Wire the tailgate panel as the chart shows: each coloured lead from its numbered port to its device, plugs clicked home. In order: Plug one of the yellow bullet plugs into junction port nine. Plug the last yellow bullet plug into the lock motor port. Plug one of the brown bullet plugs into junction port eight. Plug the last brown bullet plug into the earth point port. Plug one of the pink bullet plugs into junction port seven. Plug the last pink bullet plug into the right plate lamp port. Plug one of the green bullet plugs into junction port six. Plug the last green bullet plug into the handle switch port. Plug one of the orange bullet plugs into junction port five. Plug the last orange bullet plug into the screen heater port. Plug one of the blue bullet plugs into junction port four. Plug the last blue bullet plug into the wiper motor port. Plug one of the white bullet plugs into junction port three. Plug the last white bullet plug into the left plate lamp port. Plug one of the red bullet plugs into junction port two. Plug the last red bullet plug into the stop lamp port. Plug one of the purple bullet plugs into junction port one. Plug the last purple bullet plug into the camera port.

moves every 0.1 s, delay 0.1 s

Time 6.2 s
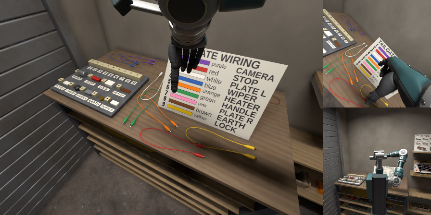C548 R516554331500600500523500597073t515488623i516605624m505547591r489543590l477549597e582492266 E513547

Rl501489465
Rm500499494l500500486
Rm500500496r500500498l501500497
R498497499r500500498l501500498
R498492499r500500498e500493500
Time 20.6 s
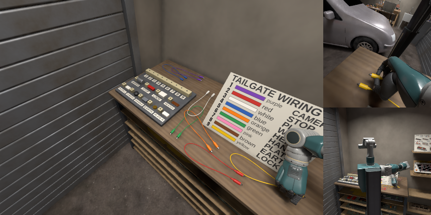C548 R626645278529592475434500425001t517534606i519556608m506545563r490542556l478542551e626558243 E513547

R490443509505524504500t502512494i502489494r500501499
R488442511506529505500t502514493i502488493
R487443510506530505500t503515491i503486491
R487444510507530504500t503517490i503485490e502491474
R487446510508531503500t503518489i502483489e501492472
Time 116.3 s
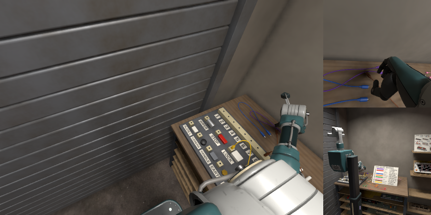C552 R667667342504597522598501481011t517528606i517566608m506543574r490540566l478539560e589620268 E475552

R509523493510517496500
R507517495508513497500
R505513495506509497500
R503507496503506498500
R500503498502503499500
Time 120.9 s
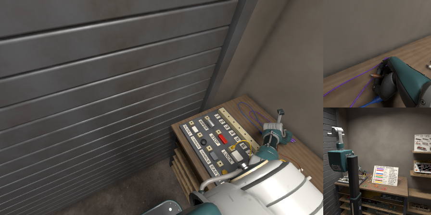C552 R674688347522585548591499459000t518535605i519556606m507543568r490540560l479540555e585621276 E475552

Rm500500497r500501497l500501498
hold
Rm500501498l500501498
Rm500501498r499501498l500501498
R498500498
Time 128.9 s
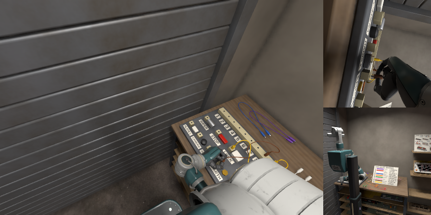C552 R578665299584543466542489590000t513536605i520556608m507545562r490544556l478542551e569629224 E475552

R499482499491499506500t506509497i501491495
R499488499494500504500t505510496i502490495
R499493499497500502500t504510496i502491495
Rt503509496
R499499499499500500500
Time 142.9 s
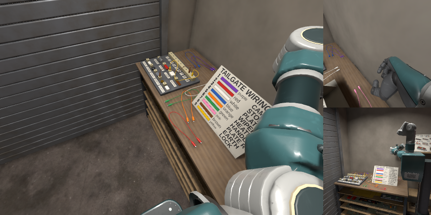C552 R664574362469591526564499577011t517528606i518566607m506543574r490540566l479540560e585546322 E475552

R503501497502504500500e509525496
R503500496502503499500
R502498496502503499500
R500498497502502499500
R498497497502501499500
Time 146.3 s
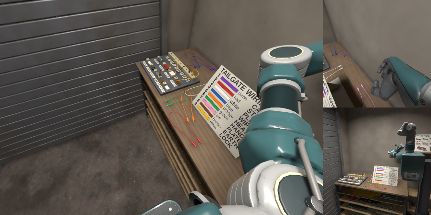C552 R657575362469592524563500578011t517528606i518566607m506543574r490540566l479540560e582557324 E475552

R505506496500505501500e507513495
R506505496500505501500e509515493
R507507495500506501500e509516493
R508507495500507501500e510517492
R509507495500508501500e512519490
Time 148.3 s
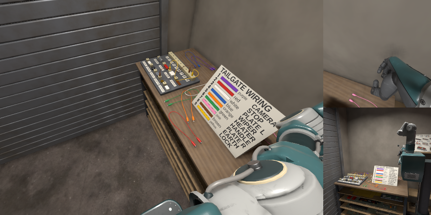C552 R675577354478586545593505536011t517528606i518566607m506543574r490540566l479540560e605586294 E475552

R496489502502503502500e516495477
R494490503502501502500e515493479
R491492504501498501500e514492479
R490493504501495501500e513491480
R489494504501493500500e511491482
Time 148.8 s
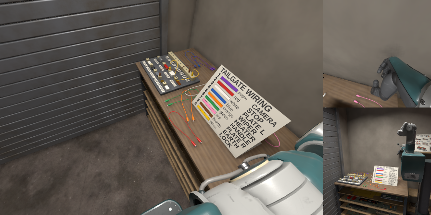C552 R673574356476585547593507536011t517528606i518566607m506543574r490540566l479540560e612583282 E475552

R488495503501491499500e510491483
R487496502501490498500e510491483
R486496501500489498500e509490483
R486495501500488498500e508489485
R486494501501488497500e507490487
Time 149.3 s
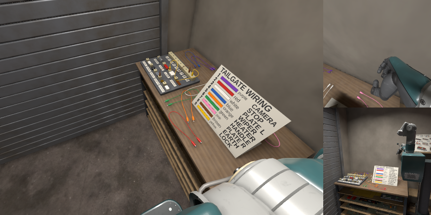C552 R667572358470585543586505551011t517528606i518566607m506543574r490540566l479540560e617579273 E475552

R486495501501489498500e507489488
R486494501501490498500e506489489
R486494501501490499500e506487490
R486494502501491499500e506486492
R486495501500491499500e504488492
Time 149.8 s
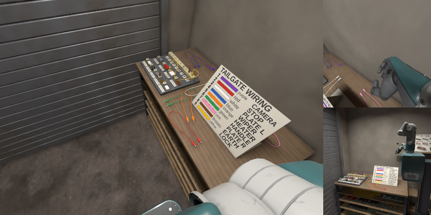C552 R661569359465586538575501566011t517528606i518566607m506543574r490540566l479540560e620574267 E475552

R486495501500492499500e504488495
R487495501500493500500e503489496
R488495502501494500500e503490497
R489496501501494500500e502492498
R490497501500495500500e501493499
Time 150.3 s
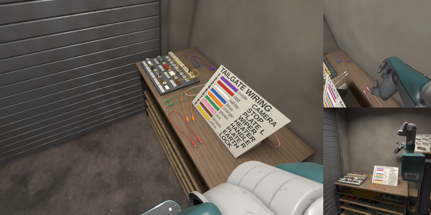C552 R655566360461586534566500575011t517528606i518566607m506543574r490540566l479540560e622569264 E475552

R492497501500496500500e501492498
R493497501500497500500e501493500
R494498500500498500500e500497500
Re500498501
R497499499500499500500
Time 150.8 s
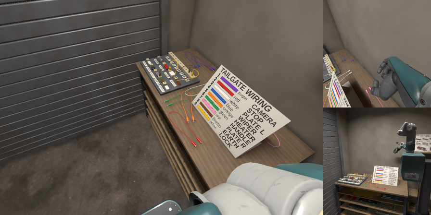C552 R652565360459586531561500579011t517528606i518566607m506543574r490540566l479540560e622567263 E475552

hold
hold
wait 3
R498498500
R498496501
R498496501
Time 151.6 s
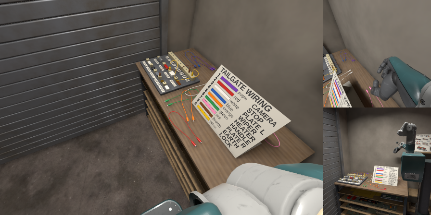C552 R651565360459586531561500579011t517528606i518566607m506543574r490540566l479540560e622566263 E475552

hold
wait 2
R498500499
R498503499e500502501
R498506499e500505501
R499510499e500510502
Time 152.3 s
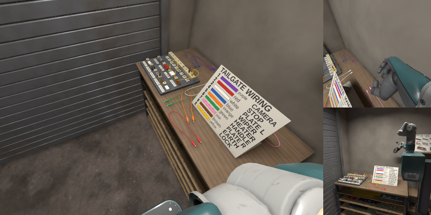C552 R651564360459586531561500579011t517528606i518566607m506543574r490540566l479540560e622566263 E475552

R499513500e499514503
R498517500e499517503
R498519500e500518501
R498523499e500521500
R499526499e500524500
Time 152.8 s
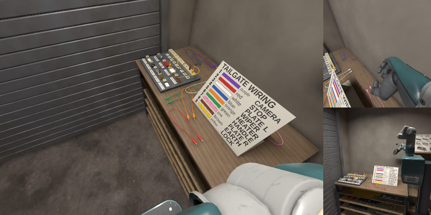C552 R651565360459586531561500579011t517528606i518566607m506543574r490540566l479540560e622568263 E475552

R499526499e500525501
R499524499e500524502
R498523499e500523502
R498522500e500523503
R498523500e500523502
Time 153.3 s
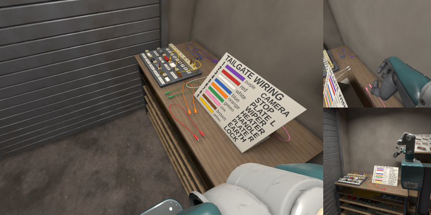C552 R651566360459586531561500579011t517528606i518566607m506543574r490540566l479540560e622568263 E475552

R498523500e500523502
R499523499e500523502
R499523499e500524503
R498523499e500524502
R498523500e500524502
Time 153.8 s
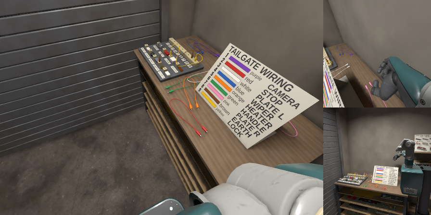C552 R652566360459586531561500579011t517528606i518566607m506543574r490540566l479540560e623568263 E475552

R499524499e500523502
R499524499e500524502
R499524499e500524501
R498524500e500524502
R498522500e500523502
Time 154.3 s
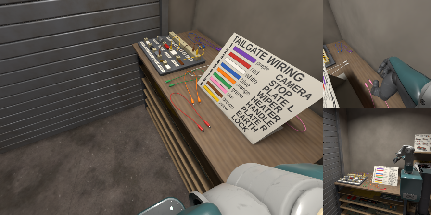C552 R652566360459586531561500579011t517528606i518566607m506543574r490540566l479540560e623568263 E475552

R499522499e500523502
R499523499e500523502
R499524499e500524502
R498524500e500524501
R498524500e500524502
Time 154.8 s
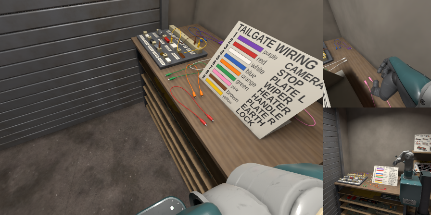C552 R652566360459586531561500579011t517528606i518566607m506543574r490540566l479540560e623568263 E475552

R499523499e500523502
R499523499e500523502
R499523500e500523502
R499523500e500524502
R499523499e500524502
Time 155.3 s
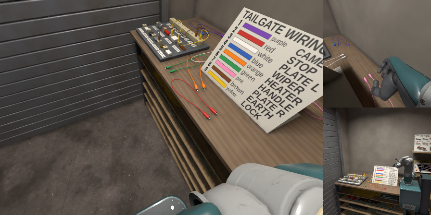C552 R652566361459586531561500579011t517528606i518566607m506543574r490540566l479540560e623568263 E475552

R499523499e500524501
R498523499e500524501
R498523500e500523502
R499522500e500523502
R499519500e500522503
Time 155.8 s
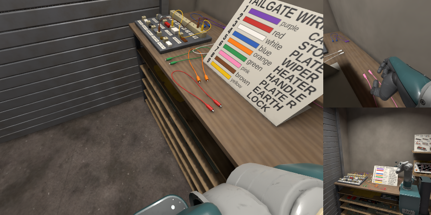C552 R652566361459586531561500579011t517528606i518566607m506543574r490540566l479540560e623568263 E475552

R499516499e500519504
R499512499e500513503
R499508499e500508503
R498504500
hold
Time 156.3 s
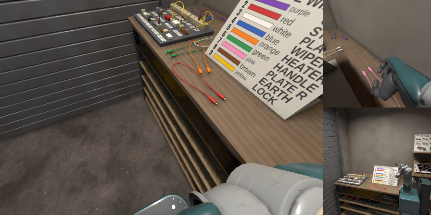C552 R652564360459586531561500579011t517528606i518566607m506543574r490540566l479540560e623566264 E475552

hold
hold
R500504503t500497500i500503500
R501508507500500499500e499502507
R501513512499500498500e498503511
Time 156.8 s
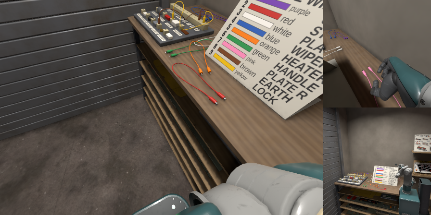C552 R652566362459586531561500579015t517526606i518568607m506543574r490540566l479540560e623566265 E475552

R502517516498500497500e496505515
R502520519497501496500e496503518
R503521521497501496500e495502518
R503522522498500496500e496499518
R503522521498500496500e497495515
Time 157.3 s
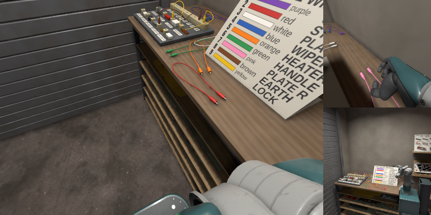C552 R654576372465590527561500579016t517525606i518569607m506543574r490540566l479540560e621568273 E475552

R502520519498501497500e498491512
R502517515498501497500
R501512511
R501508507
R500503503500500499500
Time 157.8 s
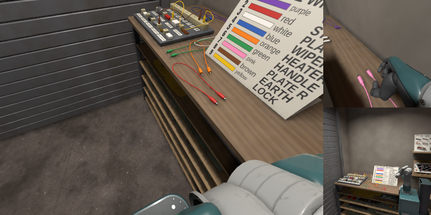C552 R656585379468592524561500579016t517525606i518569607m506543574r490540566l479540560e620564277 E475552

hold
hold
hold
hold
R497503503501500502500
R496507507503500504500
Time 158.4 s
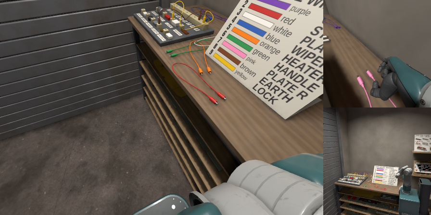C552 R656585380469592524561500579016t517525606i518569607m506543574r490540566l479540560e620564277 E475552

R495511511504500505500
R494513512504500506500
R494514509504501506500
R495513505504501505500
R496510501503500503500
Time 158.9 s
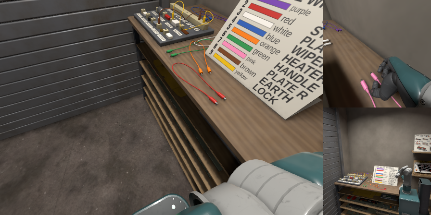C552 R653592385461587530562501579016t517525606i518569607m506543574r490540566l479540560e619565279 E475552

R497507500502500502500
hold
hold
hold
hold
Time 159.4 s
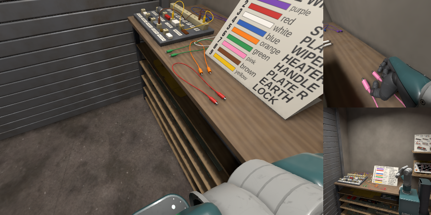C552 R653594386458585532562500579016t517525606i518569607m506543574r490540566l479540560e619566278 E475552

hold
hold
hold
hold
R498500498
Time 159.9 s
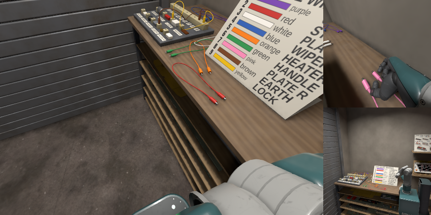C552 R653594386458585532562500579016t517525606i518569607m506543574r490540566l479540560e619566278 E475552

R498501498
R499501498
hold
hold
Rt499501500i499499500
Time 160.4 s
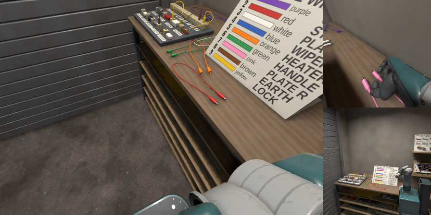C552 R653595386458585532562500579016t518525606i518569607m506543574r490540566l479540560e619566278 E475552

Rt500505500i500495500
R498500499
Ri501495500
Ri501495500
Ri500495500
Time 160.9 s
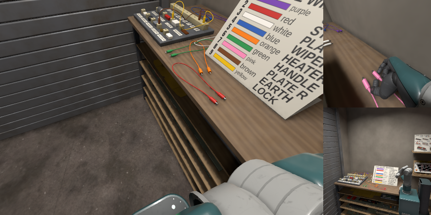C552 R653595386458585532562500579008t518530606i518563608m506543574r490540566l479540560e619566278 E475552

Rt499502500i500495500
Rt499503500i500495500
Rt500504500i501495500
Rt500503499i501496498l500500499
Rt501510495i502491494m500500497r500500497l500500497
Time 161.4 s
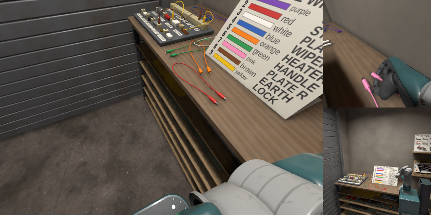C552 R653595386458585532562500579003t518532606i519558608m506543574r490540566l479540560e619566278 E475552

Rt502515492i503487490
Rt501510495i502490494m500500497r500500497
Rt501510496i502489494m500500497r500500497l501501498
Rm500500497l501501498
Ri502488494m500500497r500500497l501501498
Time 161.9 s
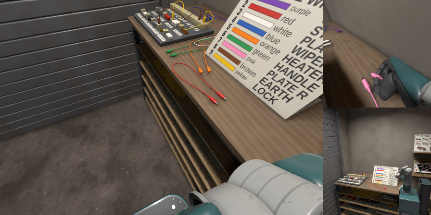C552 R653595386458585532562500579000t517535605i518557607m506543569r490540561l479540555e619566278 E475552

R498500499t502507497i502491495m500500497r500500497l500500498
Rt501505498i501492496m500500497l500500498
Rt502507498i502491495m500500497r500501497l500500498
Rt501509497i502489494m500500497l500501498
Rt502510495i503488492m500501498
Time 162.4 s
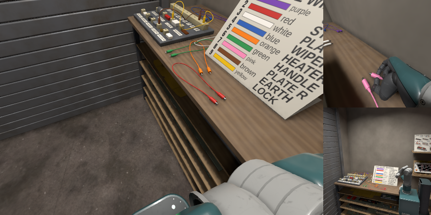C552 R652595386458585532562500579000t517535605i518557608m506544564r490541557l479541552e619566278 E475552

Rt502513494i503486491r500501499l500501499
R499497498t503515492i504484489m500501499
R499493496r499501499l500500499
R500488494t502512494i503486491r499501499
R500484492500500499500t501508497i502490494m500501499l500500499
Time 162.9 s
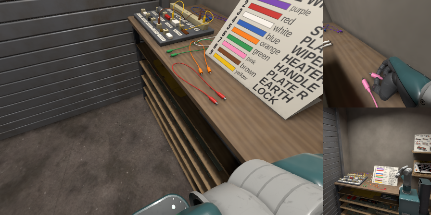C552 R653593385458585532562500579001t517535605i519557608m506545563r490542556l478542551e619566278 E475552

R501478488t501505499i501492496r500501499
R502474484
R502472481499499499500
R502473479t502507497i502491495m500500501
R502473478t502509495i502489493e502498494
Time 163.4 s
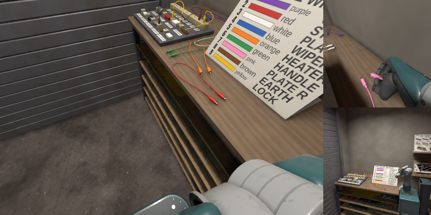C552 R654580378460586532561500579002t517534606i518557608m506546562r490543555l478542550e620567275 E475552

R502474477t502511494i503488492
R501475477t502512494i503487491
R501476477500499499500t502511495i503488492
R501477478t502512494i503486491
R501479480t502514493i503485490
